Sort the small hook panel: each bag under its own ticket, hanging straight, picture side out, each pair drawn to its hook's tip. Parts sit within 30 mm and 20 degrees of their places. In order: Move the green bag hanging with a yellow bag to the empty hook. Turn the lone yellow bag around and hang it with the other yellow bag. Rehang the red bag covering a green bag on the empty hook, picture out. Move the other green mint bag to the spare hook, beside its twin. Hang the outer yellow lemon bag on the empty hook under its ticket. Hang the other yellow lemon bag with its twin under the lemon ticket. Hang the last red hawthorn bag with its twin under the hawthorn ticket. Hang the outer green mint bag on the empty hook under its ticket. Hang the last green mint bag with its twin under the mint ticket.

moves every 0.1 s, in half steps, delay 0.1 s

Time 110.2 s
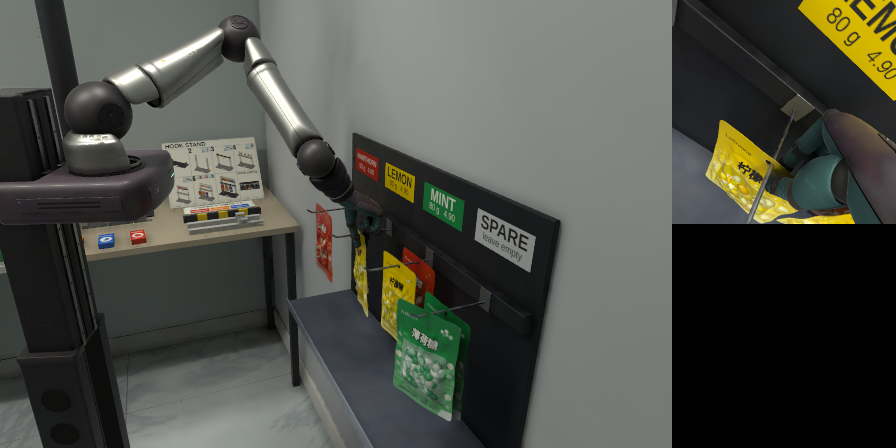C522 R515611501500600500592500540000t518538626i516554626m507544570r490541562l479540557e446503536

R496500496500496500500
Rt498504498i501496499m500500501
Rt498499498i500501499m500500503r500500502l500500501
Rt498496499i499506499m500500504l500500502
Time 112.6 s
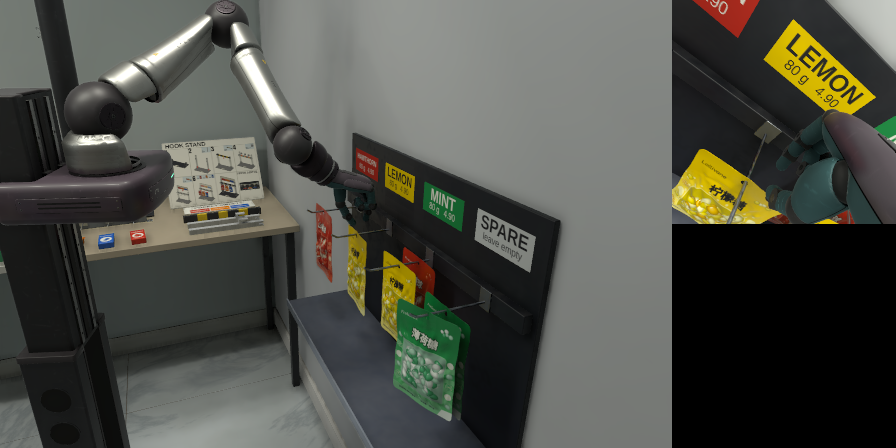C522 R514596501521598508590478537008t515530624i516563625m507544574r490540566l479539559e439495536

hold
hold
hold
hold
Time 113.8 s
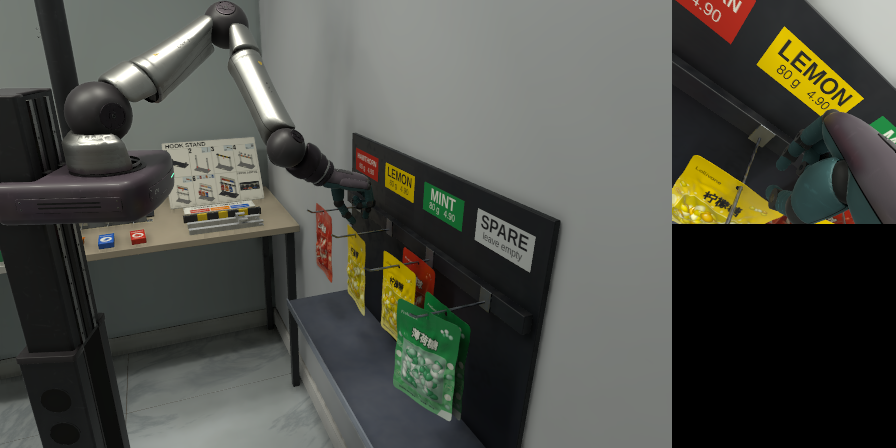C522 R514595500525596509590473535008t515530624i516563625m507544574r490540566l479539559e439495537

R525500444502498496500e548526471
R537498423502498494500
R545500407502498492500
R550500393504500492500
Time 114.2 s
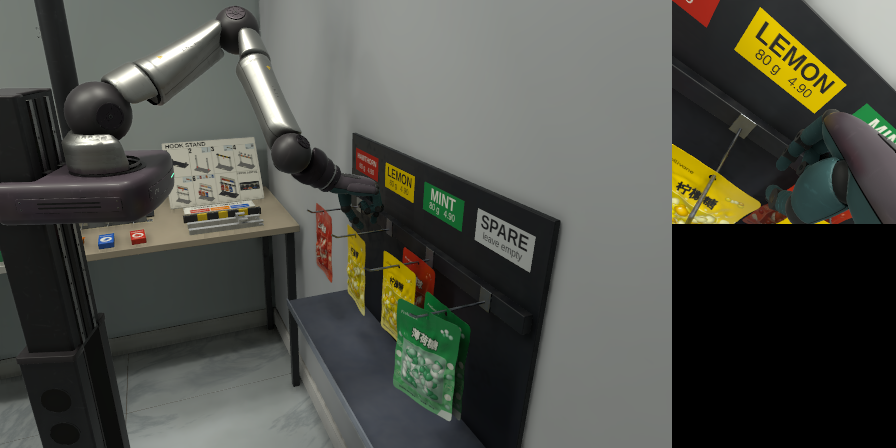C522 R520595489528596510589470535008t515530624i516563625m507544574r490540566l479539559e449499530

R552500387504500492500e579540421
R552500387504500492500e573540421
R550500393504498492500e565540423
R545498405504500492500
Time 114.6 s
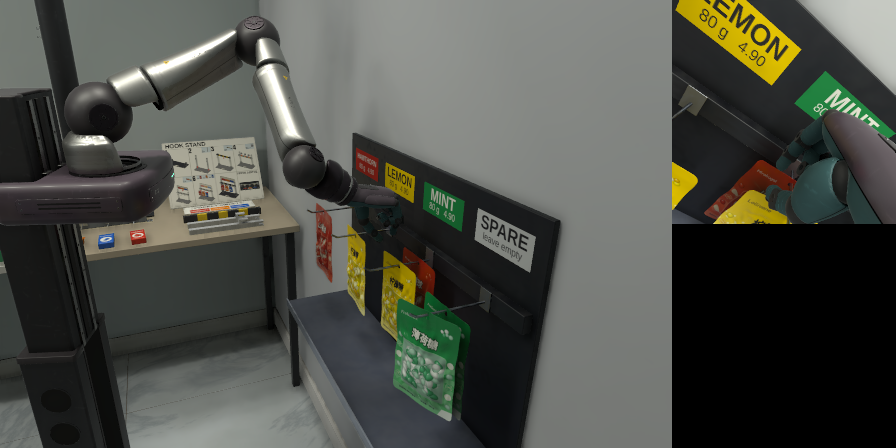C522 R529595472532594512587466535008t515530624i516563625m507544574r490540566l479539559e461505518

R537498419502500494500
R525498442502500494500
R517498460
R508498478
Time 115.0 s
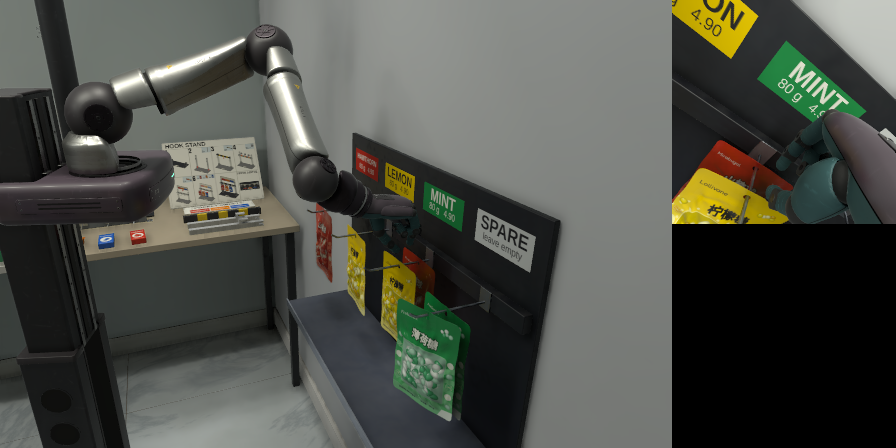C522 R534595462534593514586463535008t515530624i516563625m507544574r490540566l479539559e466508510

hold
hold
hold
R500502498498500502500
R500506498496500506500
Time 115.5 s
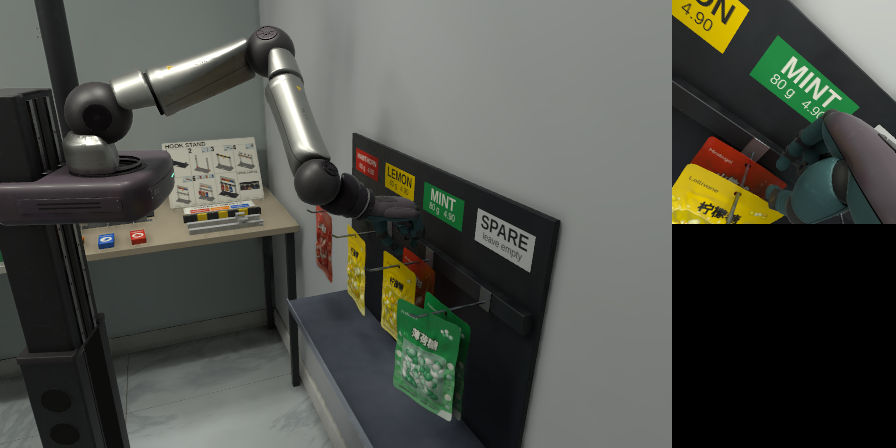C522 R535595460535593514586463534008t515530624i516563625m507544574r490540566l479539559e467509507

R500510498494500514500
R500516500492500520500
R500522500490500526500
R500526500488498530500e498518518
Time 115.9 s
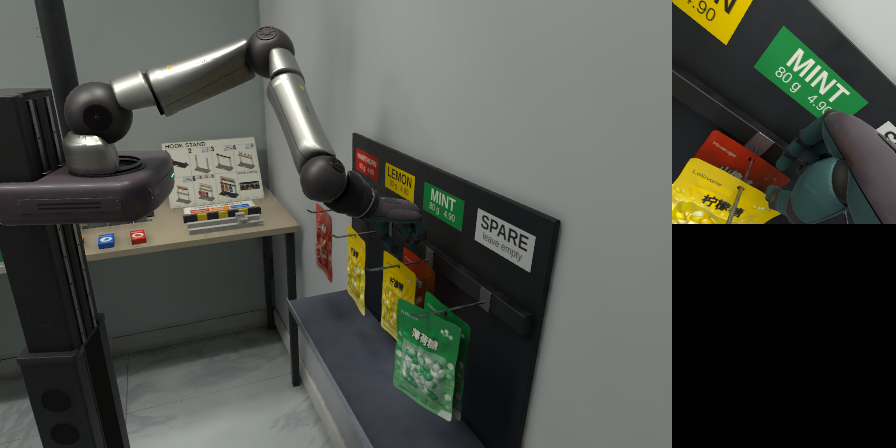C522 R535598460526596510589472536008t515530624i516563625m507544574r490540566l479539559e467509508

R500528500487498534500
R502530500484500532500
R502538500486500528500
R500546500490500522500
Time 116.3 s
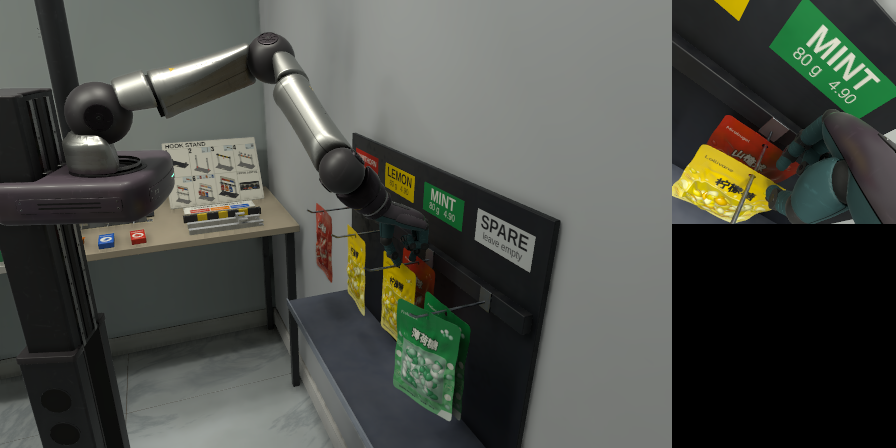C522 R534602460510599504592489538008t515530624i516563625m507544574r490540566l479539559e467512510

R500544498494500516500
R500536498496500510500
R498522498
hold
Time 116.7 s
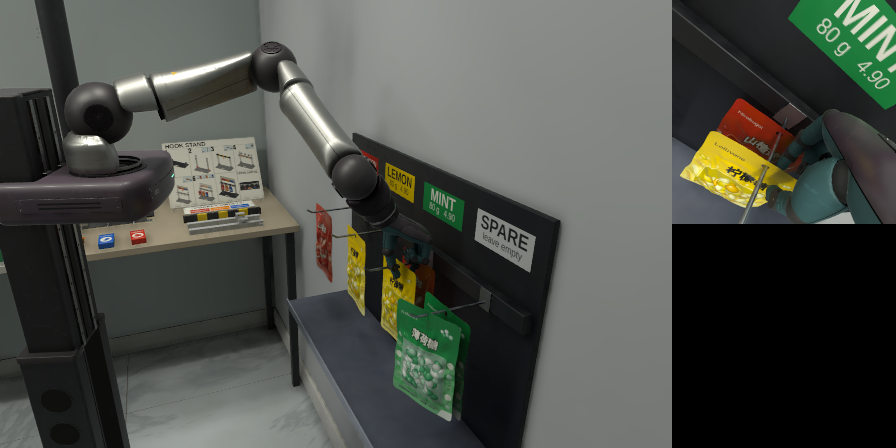C522 R535609460501600500593499538008t515530624i516563625m507544574r490540566l479539559e468516511

hold
Rt500504500i500496500
hold
Ri500495500
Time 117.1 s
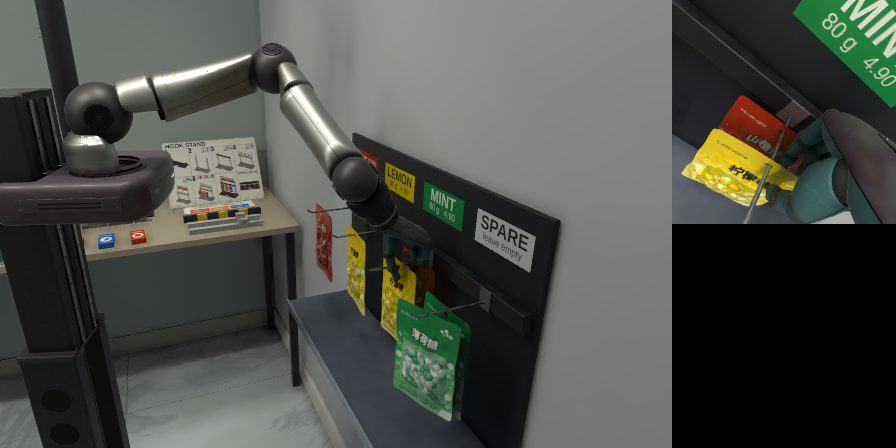C522 R534610460500600500593500538004t515533624i516560625m507544574r490540566l479539559e468517511

Rt500503500i501495500
Rt500503500i501495500
Rt500503500i501495500
Rt500503501i500495500
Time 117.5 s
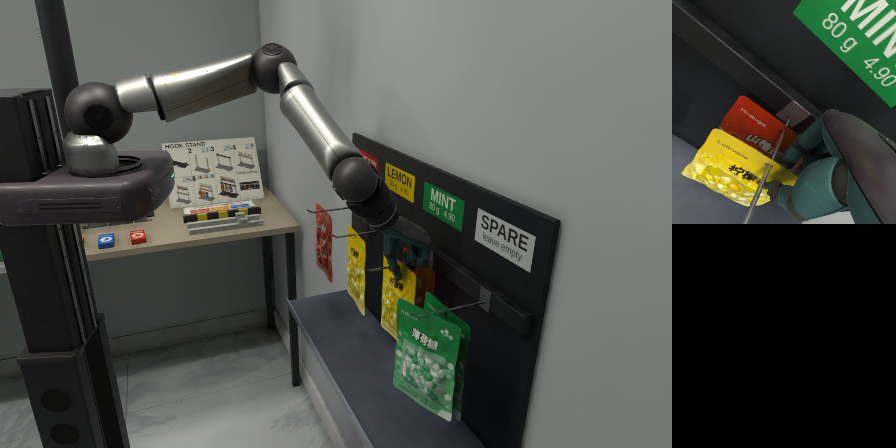C522 R534610460500600500593500538000t515536624i517554626m507544574r490540566l479539559e468517511

Rt500503501
Rt500504500
Rt500503499i501496499
Rt500503498m500500498r500500498l500500499
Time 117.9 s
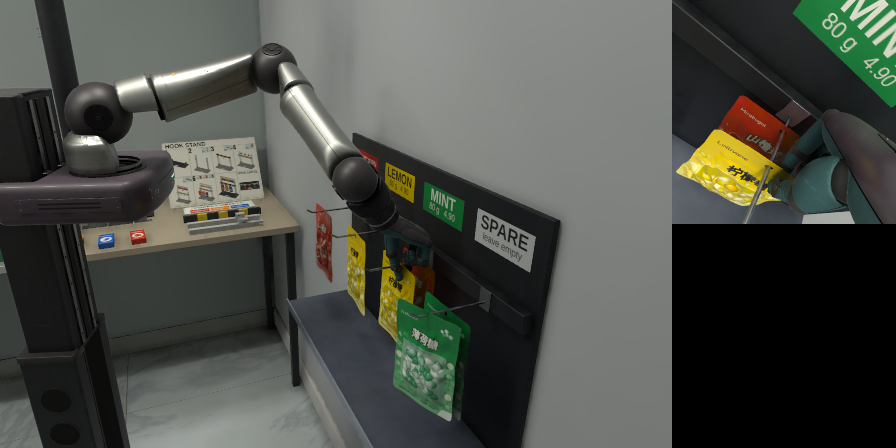C522 R534610460501600500593500538000t515538625i516552626m507544574r490540566l479539559e468517511

Rt500505498i501494498m500500497l500500498
Rm500500497r500500497
Rt500505499m500500498l500501498
hold
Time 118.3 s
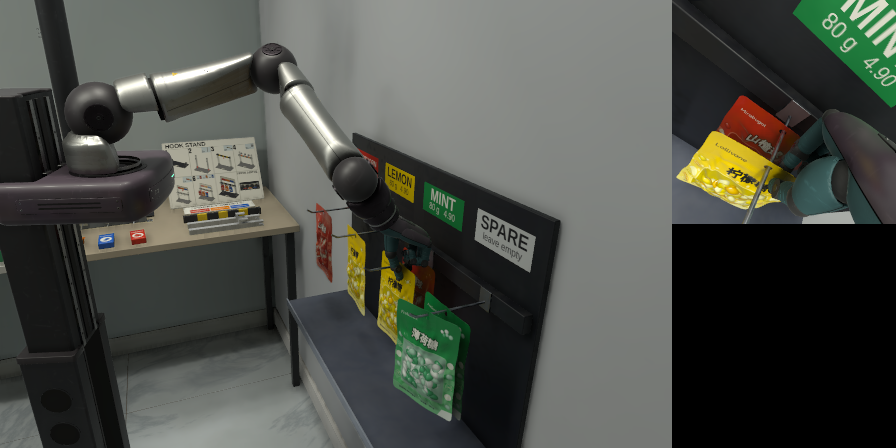C522 R534610460501600500593500538000t515538624i517551625m507544571r491540563l478539557e468517511

R494498496
R484498492
R466496487500502500500
R448494479m500500499
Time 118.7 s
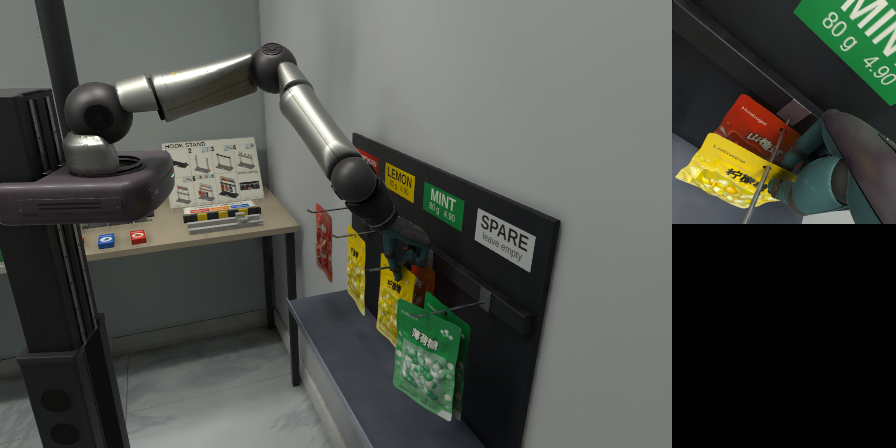C522 R532610459500600500593500538000t515537625i517552626m507544571r491540562l478540556e468517511

R436492475500502502500e496490504
R430492471e498492500
R434490471500502502500
R440484475
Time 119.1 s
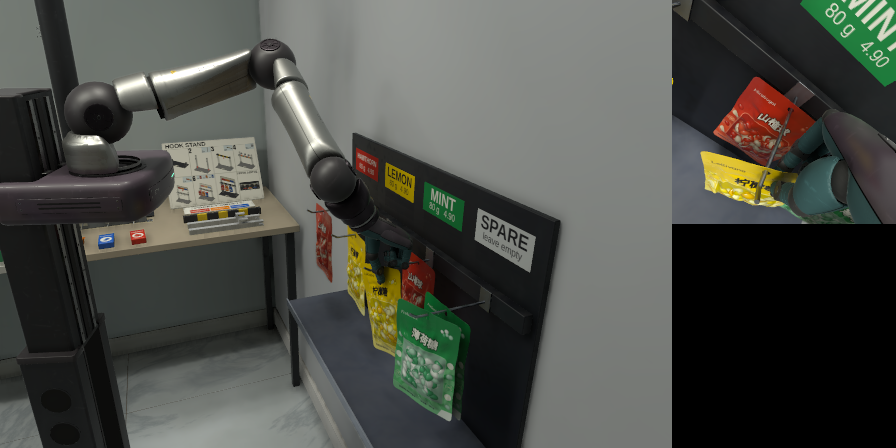C522 R522609455500600500593500537000t512537625i517552626m507544570r491540562l478540556e467515511

R448478479
R452476481
R450474489
R444476499e488480510
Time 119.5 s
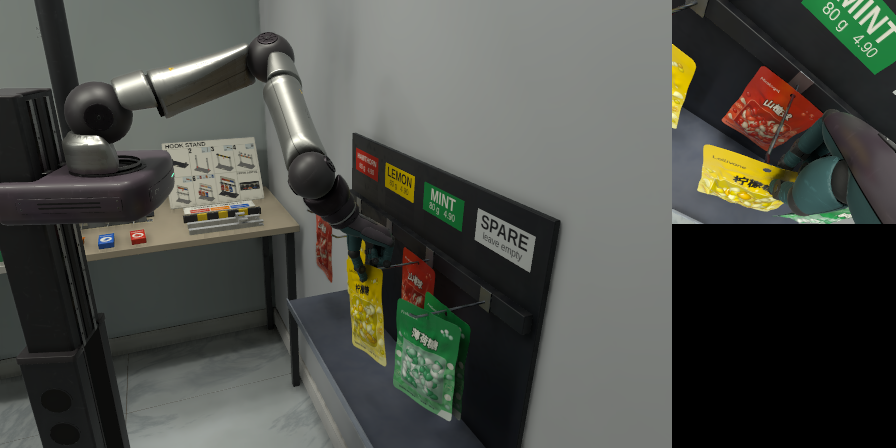C522 R514606452500600500593500536000t514538625i516553626m507544570r491540562l478540556e466511511

R436478519e478478528
R431482545e467474549
R431486575e451470567
R436492601e435468583
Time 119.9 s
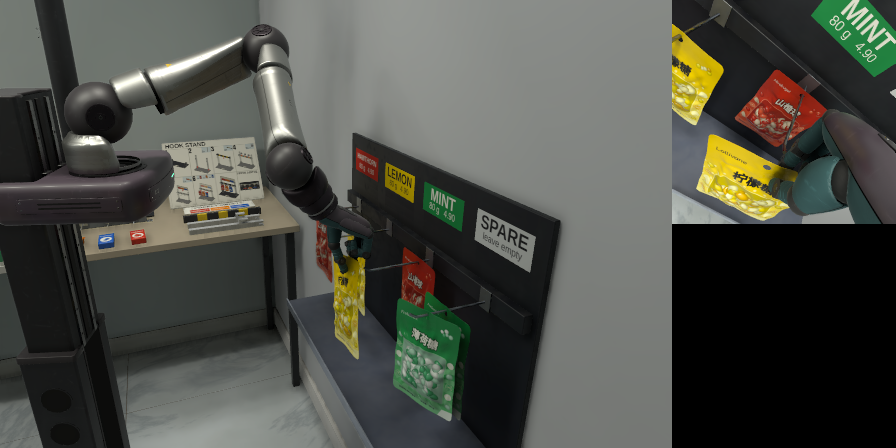C522 R504603457500600500593500536000t515538625i516553626m507544570r491540562l478540556e461507517

R442494617e421468591
R448496621e413466589
R454496613e415472577
R459494597e421474563
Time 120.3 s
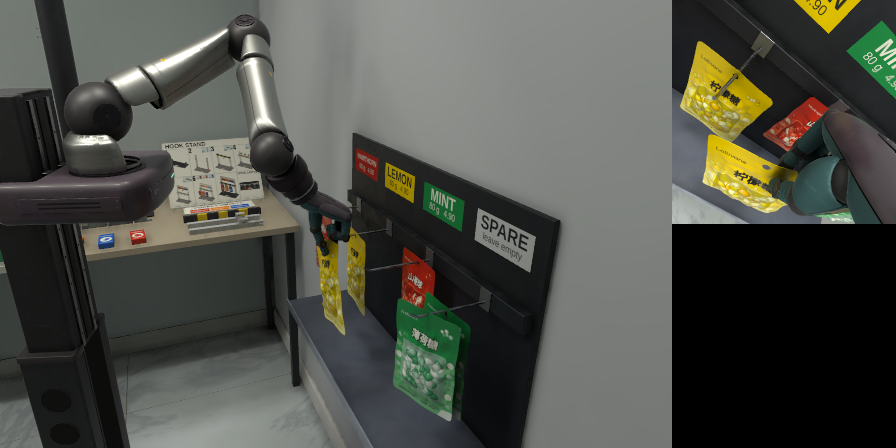C522 R497602474500600499593500536000t515538625i516553626m507544570r491540562l478540556e452503529

R469494574e435478549
R477494552502500500500e453486533
R486496532e468490520
R492498516e482492512
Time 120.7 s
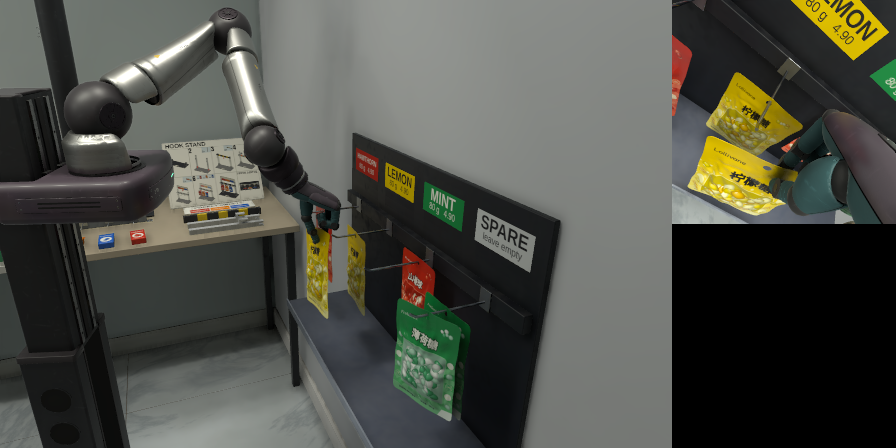C522 R492601486500600500593500536000t514538625i516553626m507544570r491540562l478540556e441499538

hold
hold
hold
hold
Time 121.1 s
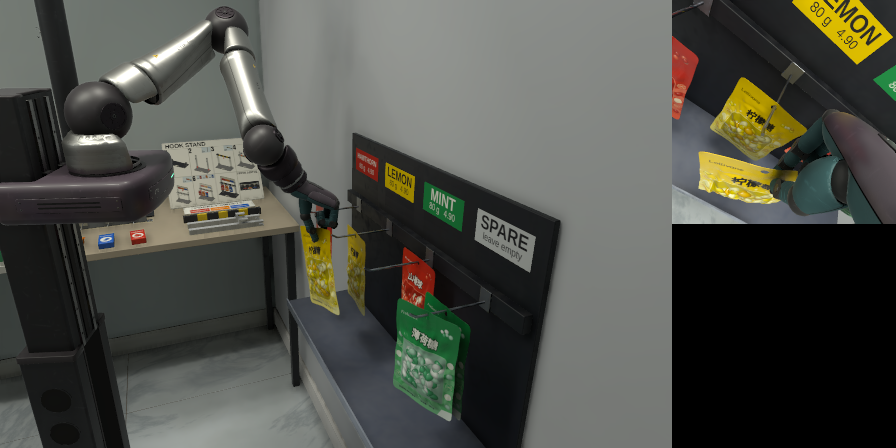C522 R492601488500600500593500536000t513538624i516554626m507544570r491540562l478540556e439498539

hold
hold
hold
hold
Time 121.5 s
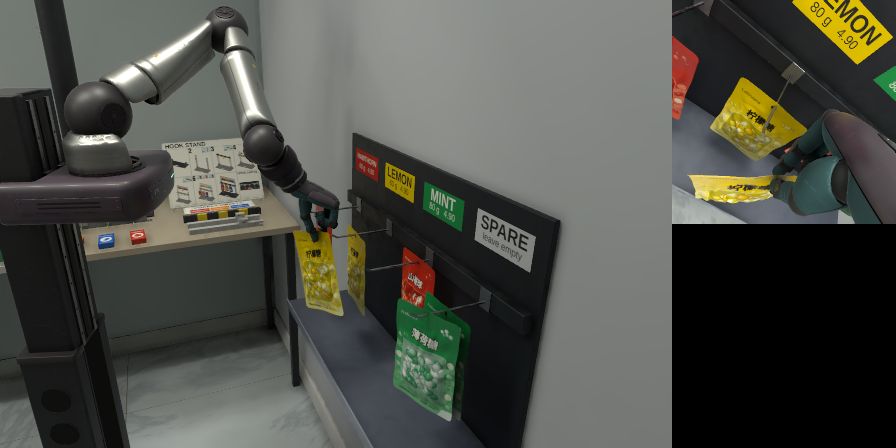C522 R492601488500600500593500536000t513538624i516554626m507544570r491540562l478540556e439498539

hold
hold
hold
R500498500500504500500
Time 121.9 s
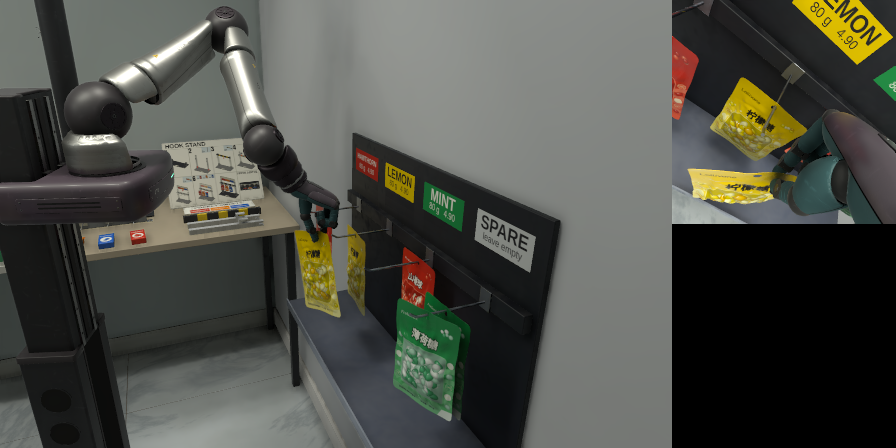C522 R492601488500600500593500536000t513538624i516554626m507544570r491540562l478540556e439498539

R502500502500508500500
R504502506500514500500
R506502510500520500500
R510504512500522500500
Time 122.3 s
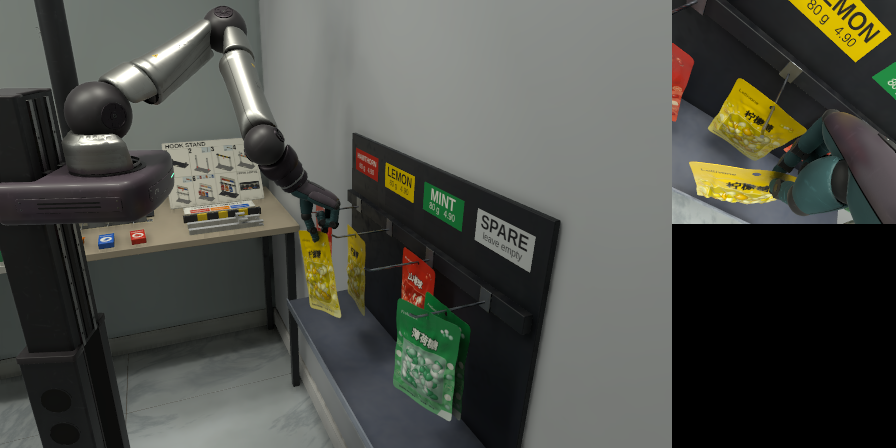C522 R492602489499600500595501530000t513538625i516553626m507544570r491540562l478540556e437498540

R510504512500524498500
R510504512500524498500
R510504512500524498500e474500516
R510504512500524500500e476500516
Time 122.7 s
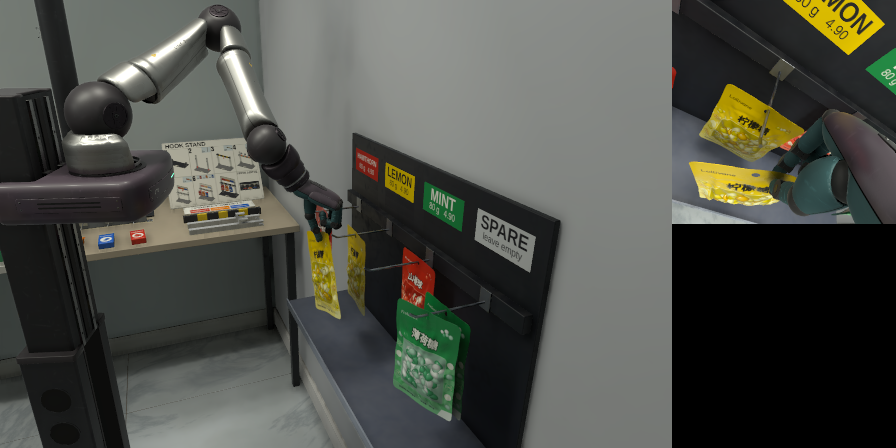C522 R494603491500600500598500517000t514537625i516553626m507544570r491540562l478540556e433497542

R510504512500524500500
R510504512500524500500
R510504512500524500500
R510504512500524500500
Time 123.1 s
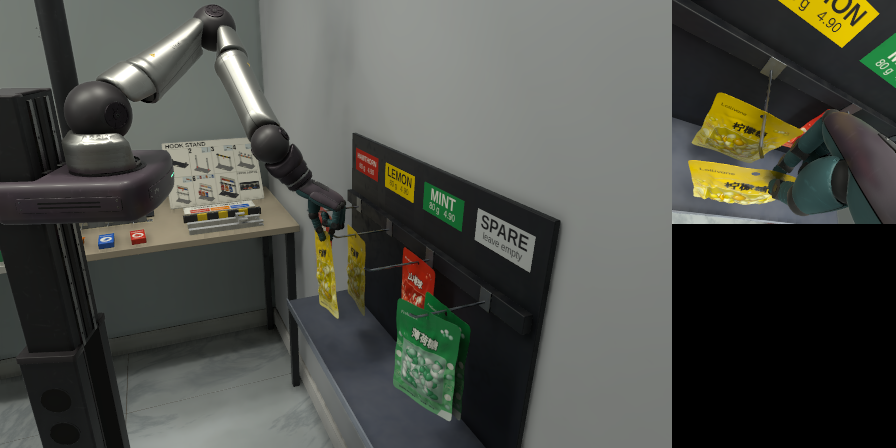C522 R496604494500600500600500504000t514537625i516553626m507544570r491540562l478540556e430496544

R510504512500524500500
R510504512500524500500
R510502512500522498500
R510504510500520500500
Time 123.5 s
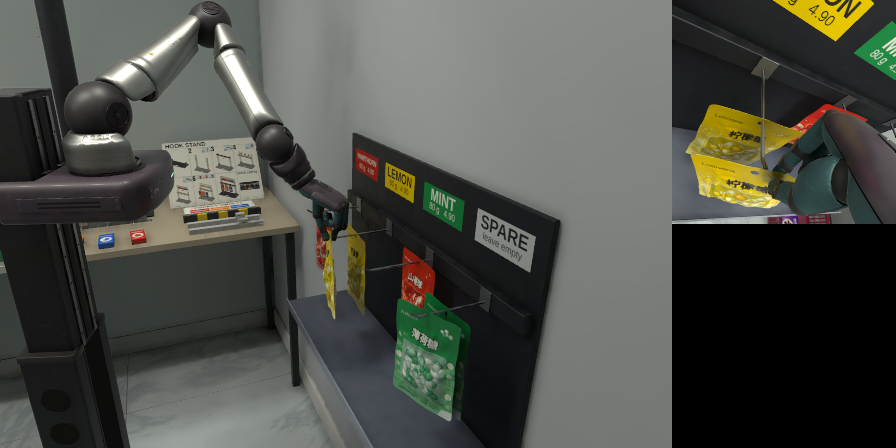C522 R498605496500600500600500491000t514537625i516553626m507544570r491540562l478540556e428494544

R512506506500516500500e496500502
R514508504e504506502
R516512502e508514504
R516512502e512514502
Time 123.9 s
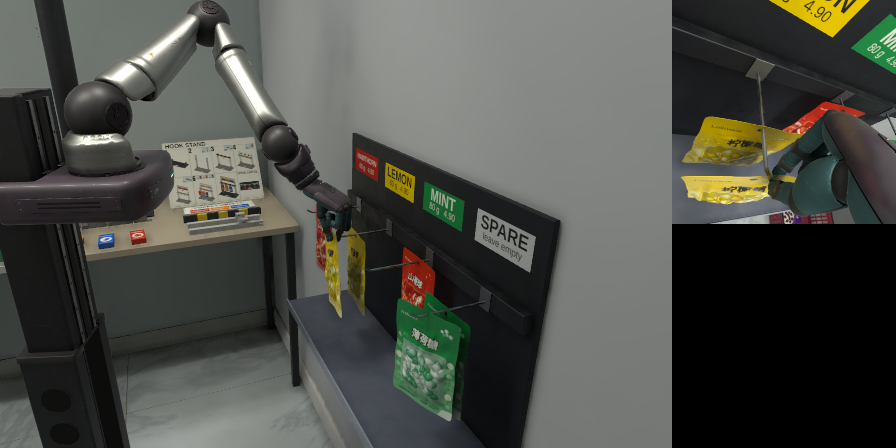C522 R500606497500600500599500484000t514536625i516553626m507544570r491540562l478540556e428494544

R516514504e512514500
R518514506
R518514508
R520512508
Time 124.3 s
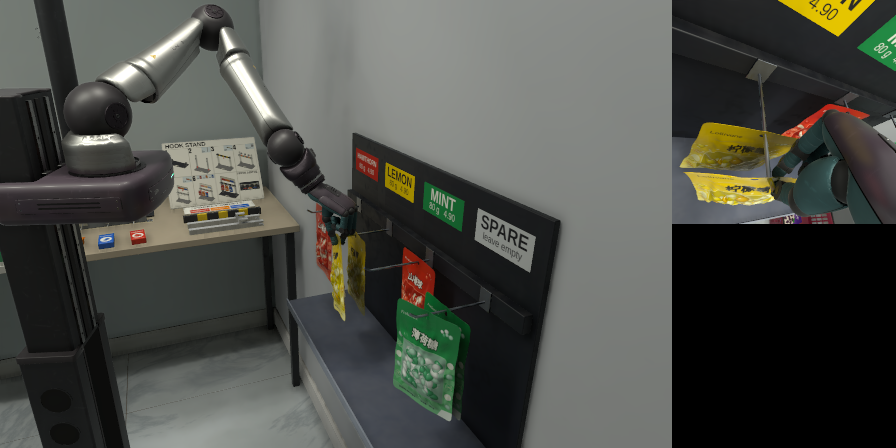C522 R503608497500600500599500484000t511537624i517552626m507544570r491540562l478540556e430497544

R518512510
R512510508
hold
hold
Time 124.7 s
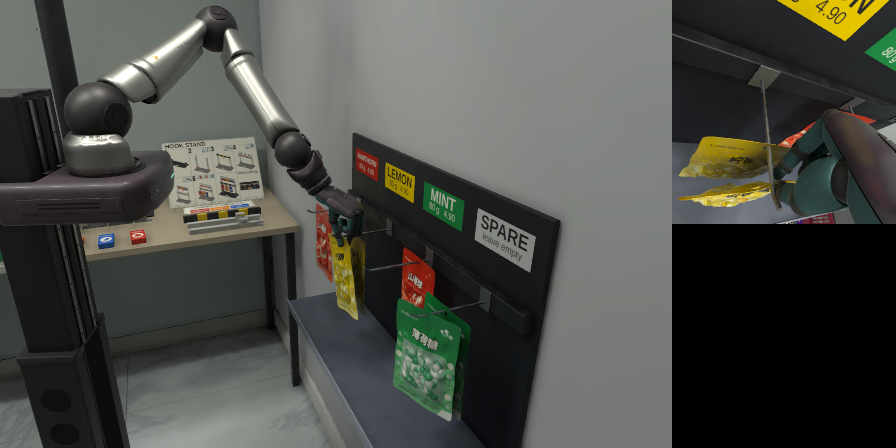C522 R507609499499600500599501484000t510536625i517551625m507544570r491540562l478540556e432497543

hold
hold
hold
hold
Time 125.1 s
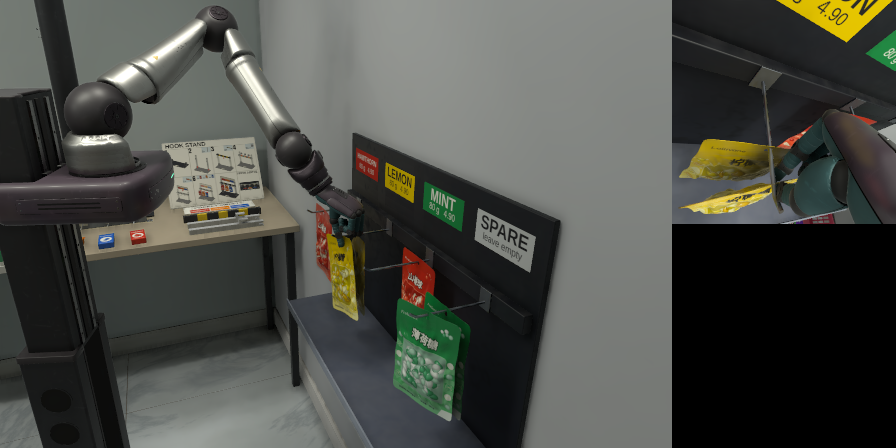C522 R507609499499600500599501484000t508536625i517549625m507544570r491540562l478540556e432497543

hold
hold
hold
hold
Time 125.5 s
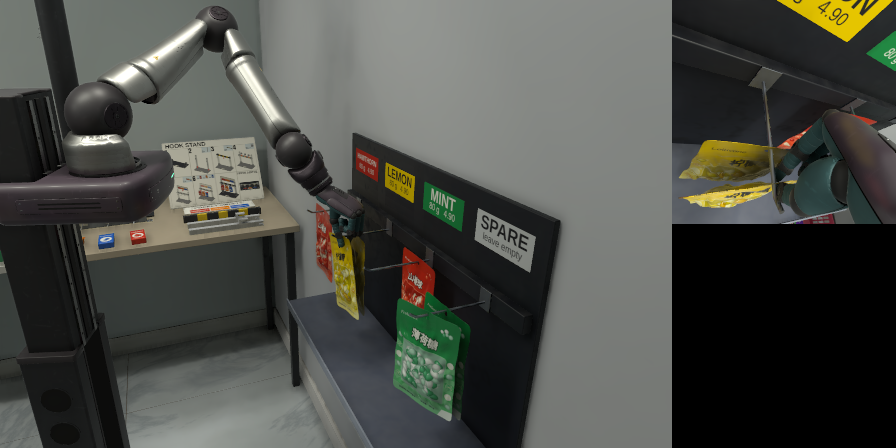C522 R507610499500600500599501484000t508536625i517549625m507544570r491540562l478540556e432497543

hold
hold
hold
hold
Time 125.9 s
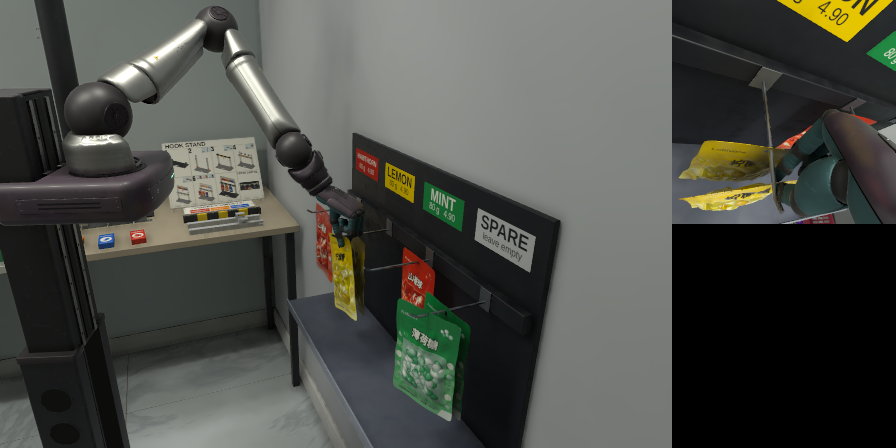C522 R507610499500600500599501484000t508536625i517549625m507544570r491540562l478540556e432497543

hold
hold
hold
hold
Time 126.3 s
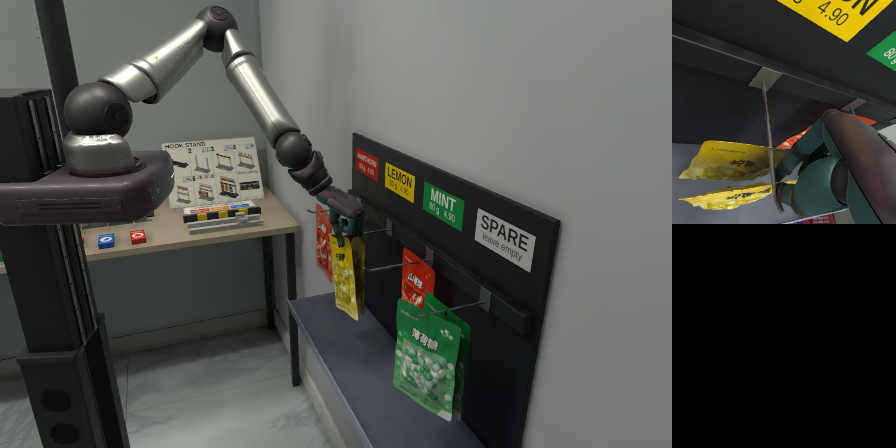C522 R507610499500600500599501484000t508536625i517549625m507544570r491540562l478540556e432497543

hold
hold
hold
hold
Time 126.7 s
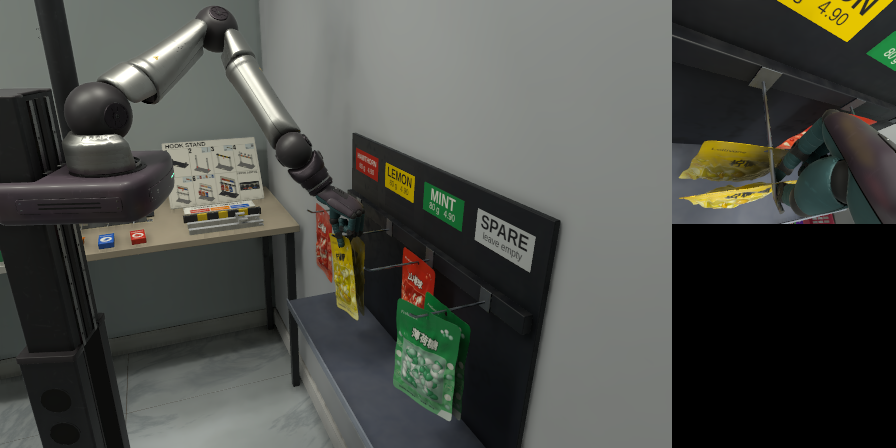C522 R507610499500600500599501484000t508536625i517549625m507544570r491540562l478540556e432497543

hold
hold
hold
hold
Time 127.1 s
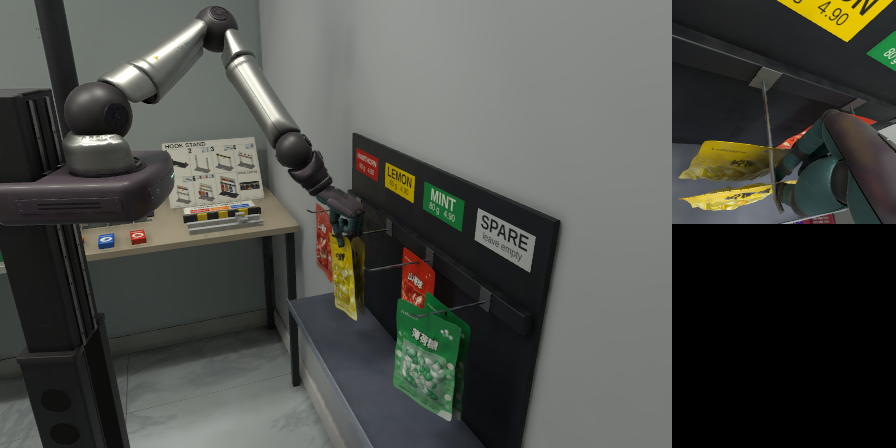C522 R507610499500600500599501484000t508536625i517549625m507544570r491540562l478540556e432497543

hold
hold
hold
hold
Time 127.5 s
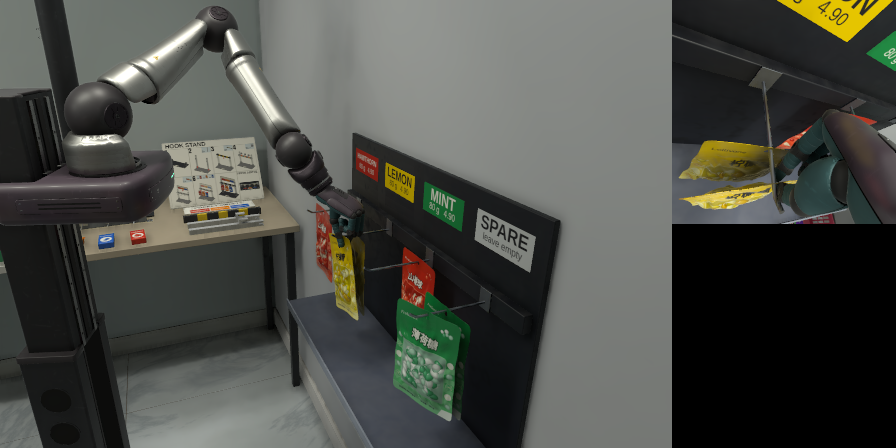C522 R507610499500600500599501484000t508536625i517549625m507544570r491540562l478540556e432497543

hold
hold
hold
hold
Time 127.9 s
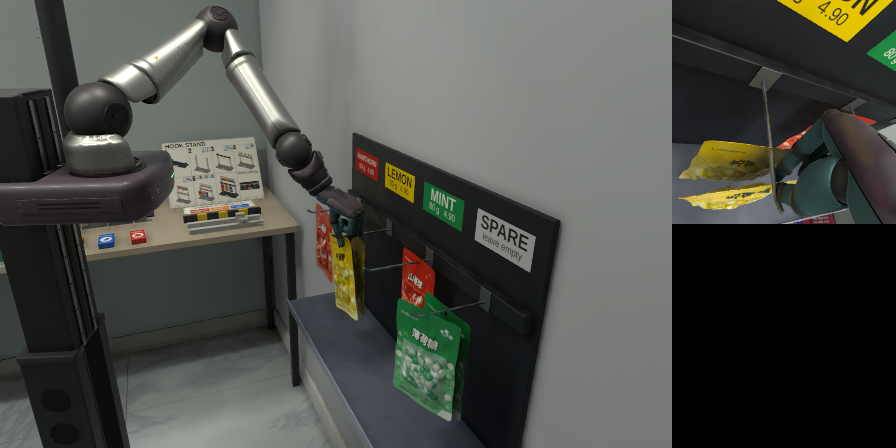C522 R507610499500600500599501484000t508536625i517549625m507544570r491540562l478540556e432497543

hold
hold
hold
hold
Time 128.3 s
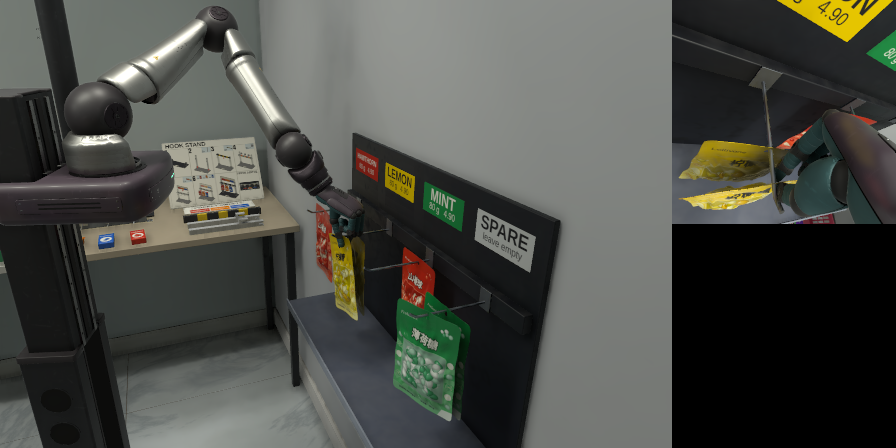C522 R507610499500600500599501484000t508536625i517549625m507544570r491540562l478540556e432497543

hold
hold
hold
hold
hold
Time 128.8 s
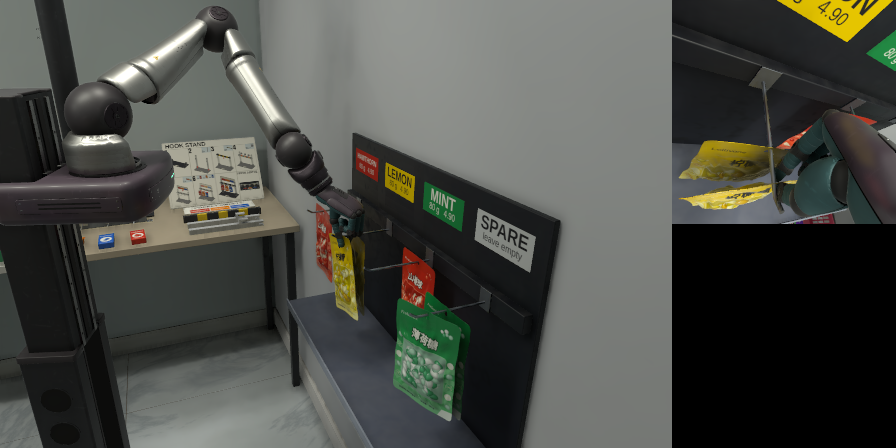C522 R507610499500600500599501484000t508536625i517549625m507544570r491540562l478540556e432497543

hold
hold
hold
hold
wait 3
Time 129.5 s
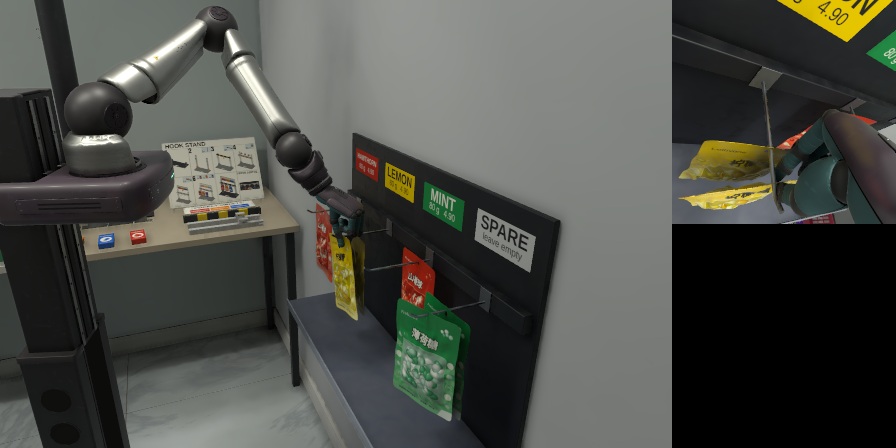C522 R507610499500600500599501484000t508536625i517549625m507544570r491540562l478540556e432497543

hold
hold
hold
hold
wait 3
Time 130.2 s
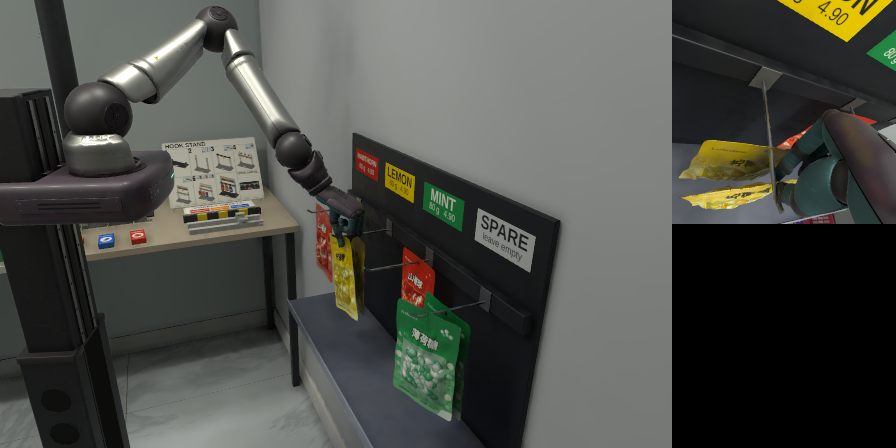C522 R507610499500600500599501484000t508536624i517549625m507544570r491540562l478540556e432497543

hold
hold
hold
hold
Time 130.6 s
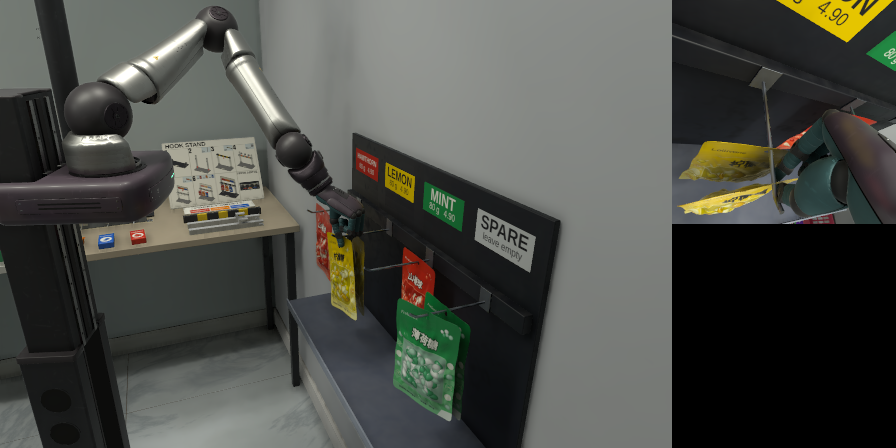C522 R507610499500600500599501484000t508536625i517549625m507544570r491540562l478540556e432497543

hold
hold
hold
hold
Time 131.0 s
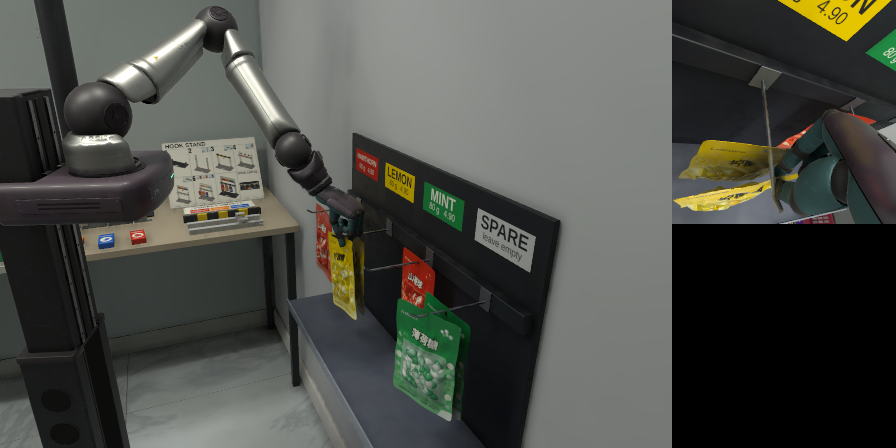C522 R507610499500600500599500484000t511539624i517552626m507544570r491540562l478540556e432497543

hold
hold
hold
hold
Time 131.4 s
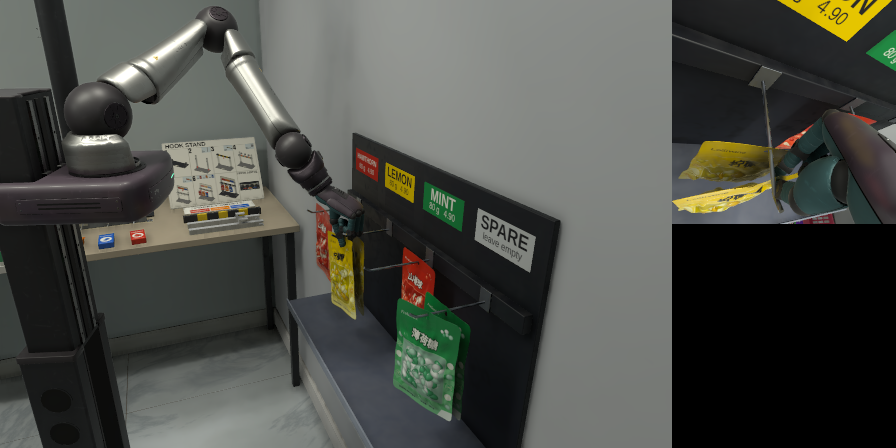C522 R507610499500600500599500484000t510539624i517552626m507544570r491540562l478540556e432497543

hold
hold
hold
hold
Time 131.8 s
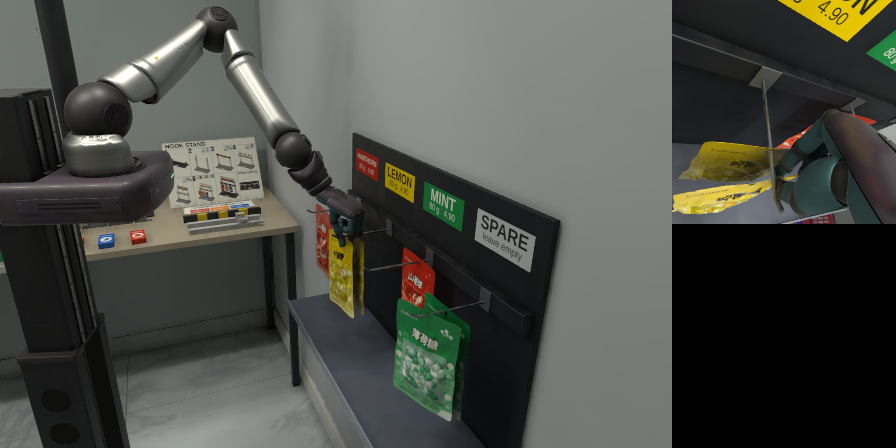C522 R507610499500600500599500484000t511539624i517552626m507544570r491540562l478540556e432497543

hold
hold
hold
hold
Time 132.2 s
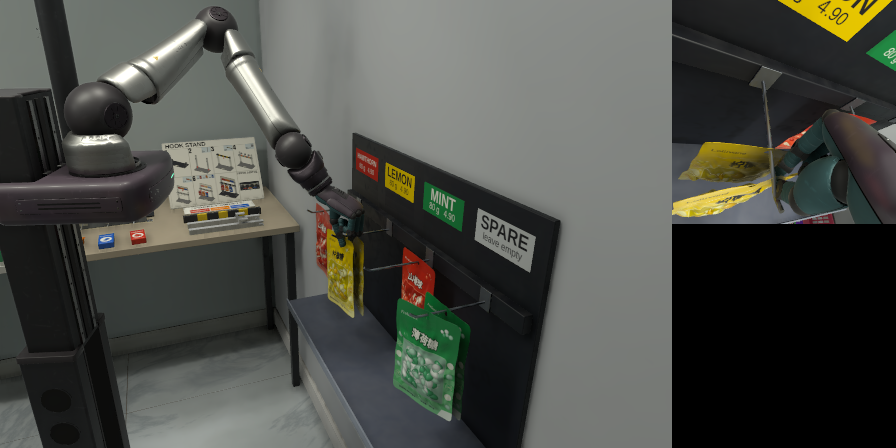C522 R507610499500600500599500484000t511539624i517553626m507544570r491540562l478540556e432497543

hold
hold
hold
hold
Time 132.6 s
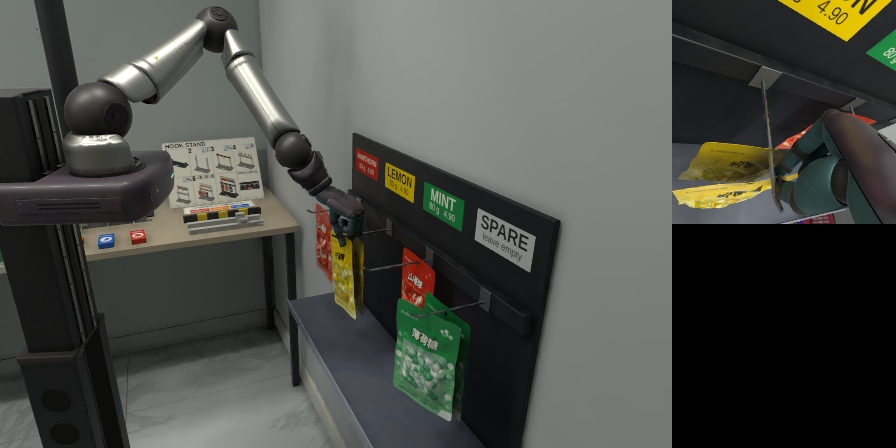C522 R507610499500600500599500484000t511539624i517552626m507544570r491540562l478540556e432497543

hold
hold
hold
hold
